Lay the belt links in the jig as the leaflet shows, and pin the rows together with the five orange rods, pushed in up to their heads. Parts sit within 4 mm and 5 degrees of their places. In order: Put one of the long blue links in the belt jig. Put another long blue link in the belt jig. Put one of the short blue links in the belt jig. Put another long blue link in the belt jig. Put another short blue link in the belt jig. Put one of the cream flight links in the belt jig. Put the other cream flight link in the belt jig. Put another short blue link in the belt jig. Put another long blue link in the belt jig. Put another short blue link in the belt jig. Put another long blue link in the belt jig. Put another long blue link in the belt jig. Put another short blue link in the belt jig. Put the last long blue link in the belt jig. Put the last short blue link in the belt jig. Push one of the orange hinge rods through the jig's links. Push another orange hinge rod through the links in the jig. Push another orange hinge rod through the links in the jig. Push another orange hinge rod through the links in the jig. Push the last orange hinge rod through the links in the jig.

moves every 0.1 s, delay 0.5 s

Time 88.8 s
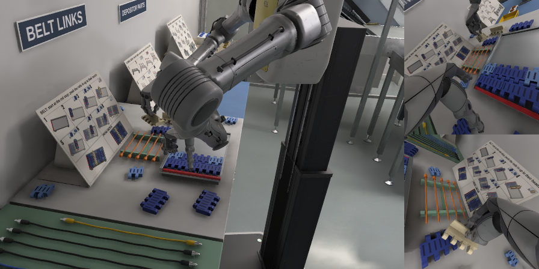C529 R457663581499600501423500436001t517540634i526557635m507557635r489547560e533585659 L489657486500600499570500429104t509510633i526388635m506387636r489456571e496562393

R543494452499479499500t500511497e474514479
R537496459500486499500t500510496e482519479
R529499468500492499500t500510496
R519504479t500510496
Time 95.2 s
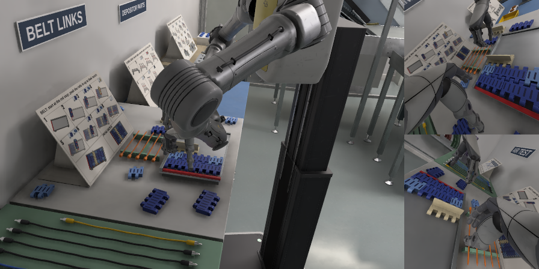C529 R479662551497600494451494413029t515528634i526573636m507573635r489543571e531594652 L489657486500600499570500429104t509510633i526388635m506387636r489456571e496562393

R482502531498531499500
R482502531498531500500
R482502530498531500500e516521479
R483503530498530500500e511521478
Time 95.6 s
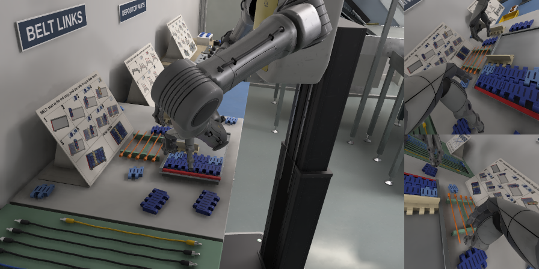C529 R471663564498600492419494442029t515528634i526573636m507573635r489543571e546600651 L489657486500600499570500429104t509510633i526388635m506387636r489456571e496562393

R482502530498530500500
R482502530497531501500
R482502530497531501500
R482503530498531501500
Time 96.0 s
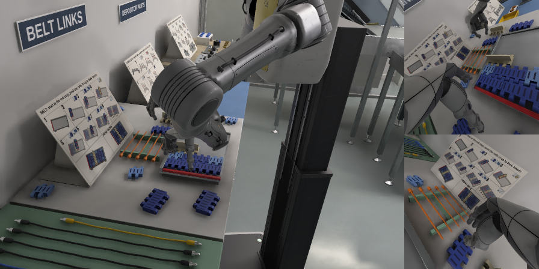C529 R463664578496599489402495483029t515528634i526573636m507573635r489543571e557608645 L489657486500600499570500429104t509510633i526388635m506387636r489456571e496562393

R482502529499531502500e490520470
R481502527498531502500
R480502527498530502500
R479502527499530502500
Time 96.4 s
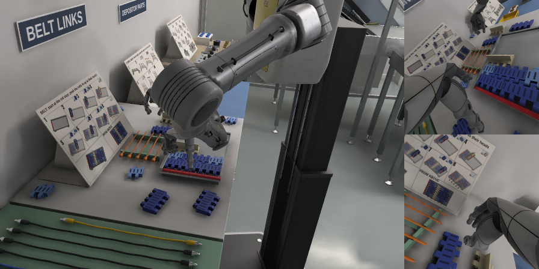C529 R455665591492599487404495526029t515528634i526573636m507573635r489543571e560616636 L489657486500600499570500429104t509510633i526388635m506387636r489456571e496562393

R478502526499531503500
R477502524499531503500e465509470
R476502522500531503500e459505473
R473501521500531503500
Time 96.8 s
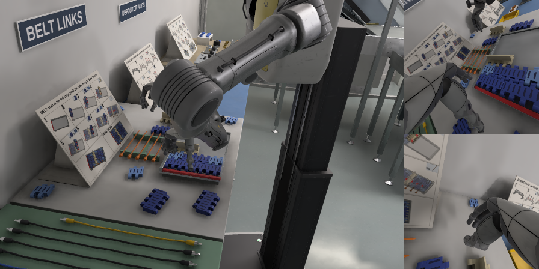C529 R446666603484598488424496565029t515528634i526573636m507573635r489543571e557624624 L489657486500600499570500429104t509510633i526388635m506387636r489456571e496562393

R471501519500530503500
R467502516501528503500
R463502513501526503500
R459503511501521502500
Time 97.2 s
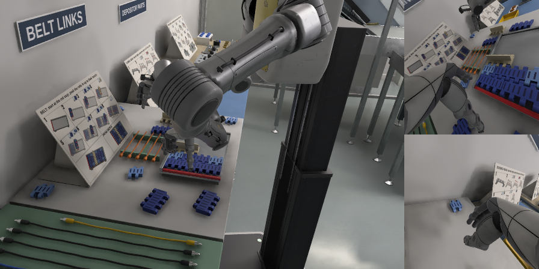C529 R437667615476597493459497591029t515528634i526573636m507573635r489543571e546630612 L489657486500600499570500429104t509510633i526388635m506387636r489456571e496562393

R459504510501515501500
R468507507501508501500
R480508504
R492506502
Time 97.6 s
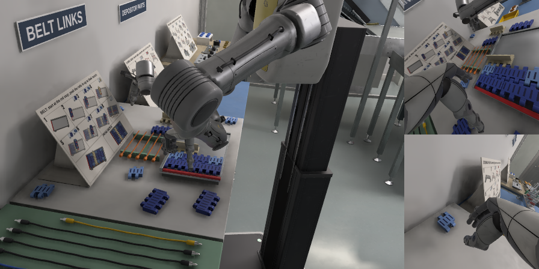C529 R422668625471596505504496600029t515528634i526573636m507573635r489543571e521628599 L489657486500600499570500429104t509510633i526388635m506387636r489456571e496562393

hold
R501499499
hold
hold
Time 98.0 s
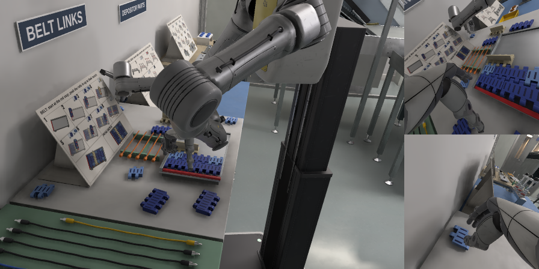C529 R407671630472595511523496597029t515528634i526573636m507573635r489543571e503620594 L489657486500600499570500429104t509510633i526388635m506387636r489456571e496562393

hold
hold
hold
Rt499497500i500504500m500503500
